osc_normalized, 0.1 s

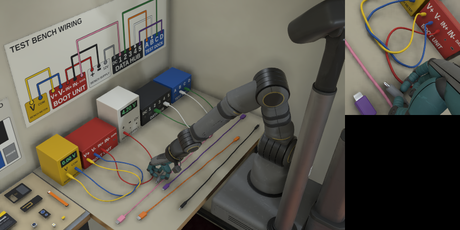R 370 213 1, -7 4 -100, 97 22 -6, 4, tips 15 28 90, 15 51 91, 5 36 62. Base. Camera -228 942 995, 48 -64 -61, -79 -61 2

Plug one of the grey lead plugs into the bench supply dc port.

[0.000, -0.006, -0.008, 0.000, 0.000, 0.000, 0.92, 0.000, 0.000, 0.000, 0.000, 0.000, 0.000, 0.000, 0.000, 0.000, 0.000, 0.000, 0.000]
